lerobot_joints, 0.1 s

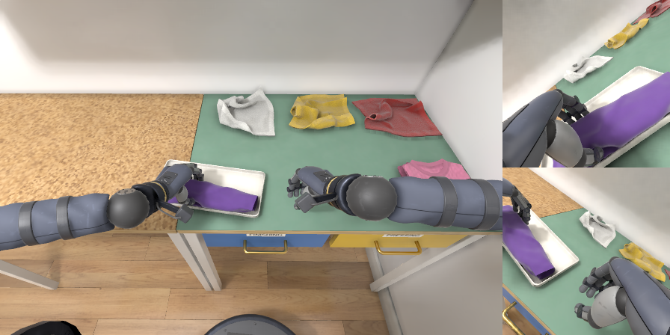R joints 75 50 -102 130 -153 55 -96, 438 -75 887, 1 22 -97, 94 33 9, 17, tips 15 31 125, 21 63 126, 4 63 125, -13 63 122, -27 65 110. L joints 45 65 -83 126 -1 -47 84, 472 190 843, 27 -16 -95, -94 18 -30, 50, tips 17 -13 124, 20 -78 125, 4 -78 125, -13 -76 121, -28 -72 109. Torso joints 696. Base. Head 5 52. Camera 125 7 1400, 61 5 -79, 9 -100 0
{"right_j1.pos": 75.2, "right_j2.pos": 49.9, "right_j3.pos": -102.2, "right_j4.pos": 129.9, "right_j5.pos": -152.9, "right_j6.pos": 54.9, "right_j7.pos": -95.6, "right_grip.pos": 17, "right_thumb_x.pos": 14.9, "right_thumb_y.pos": 31.0, "right_thumb_z.pos": 124.6, "right_index_x.pos": 20.9, "right_index_y.pos": 62.6, "right_index_z.pos": 125.6, "right_middle_x.pos": 4.0, "right_middle_y.pos": 62.5, "right_middle_z.pos": 125.3, "right_ring_x.pos": -12.7, "right_ring_y.pos": 62.6, "right_ring_z.pos": 121.8, "right_little_x.pos": -27.1, "right_little_y.pos": 65.3, "right_little_z.pos": 109.6, "left_j1.pos": 45.4, "left_j2.pos": 65.0, "left_j3.pos": -82.7, "left_j4.pos": 126.3, "left_j5.pos": -0.9, "left_j6.pos": -47.4, "left_j7.pos": 84.3, "left_grip.pos": 52, "left_thumb_x.pos": 16.6, "left_thumb_y.pos": -13.3, "left_thumb_z.pos": 124.4, "left_index_x.pos": 20.2, "left_index_y.pos": -77.6, "left_index_z.pos": 125.5, "left_middle_x.pos": 3.5, "left_middle_y.pos": -78.3, "left_middle_z.pos": 125.3, "left_ring_x.pos": -12.9, "left_ring_y.pos": -76.4, "left_ring_z.pos": 121.3, "left_little_x.pos": -27.5, "left_little_y.pos": -72.2, "left_little_z.pos": 109.0, "t1.pos": 695.7, "forward.pos": 0.0, "left.pos": 0.0, "turn_left.pos": 0.0, "pan.pos": 4.9, "tilt.pos": 51.9}

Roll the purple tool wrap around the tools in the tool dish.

{"right_j1.pos": 75.2, "right_j2.pos": 49.9, "right_j3.pos": -102.2, "right_j4.pos": 130.0, "right_j5.pos": -152.9, "right_j6.pos": 54.9, "right_j7.pos": -95.6, "right_grip.pos": 17, "right_thumb_x.pos": 15.0, "right_thumb_y.pos": 31.3, "right_thumb_z.pos": 124.6, "right_index_x.pos": 20.9, "right_index_y.pos": 61.8, "right_index_z.pos": 125.6, "right_middle_x.pos": 4.0, "right_middle_y.pos": 62.6, "right_middle_z.pos": 125.2, "right_ring_x.pos": -12.6, "right_ring_y.pos": 62.4, "right_ring_z.pos": 121.8, "right_little_x.pos": -27.2, "right_little_y.pos": 65.3, "right_little_z.pos": 109.6, "left_j1.pos": 47.3, "left_j2.pos": 64.1, "left_j3.pos": -83.1, "left_j4.pos": 125.2, "left_j5.pos": 4.0, "left_j6.pos": -47.9, "left_j7.pos": 81.9, "left_grip.pos": 36, "left_thumb_x.pos": 17.6, "left_thumb_y.pos": -49.2, "left_thumb_z.pos": 115.3, "left_index_x.pos": 20.2, "left_index_y.pos": -57.8, "left_index_z.pos": 121.4, "left_middle_x.pos": 4.1, "left_middle_y.pos": -67.0, "left_middle_z.pos": 122.6, "left_ring_x.pos": -12.1, "left_ring_y.pos": -72.6, "left_ring_z.pos": 120.7, "left_little_x.pos": -27.5, "left_little_y.pos": -72.1, "left_little_z.pos": 108.9, "t1.pos": 695.7, "forward.pos": 0.0, "left.pos": 0.0, "turn_left.pos": 0.0, "pan.pos": 4.9, "tilt.pos": 51.9}
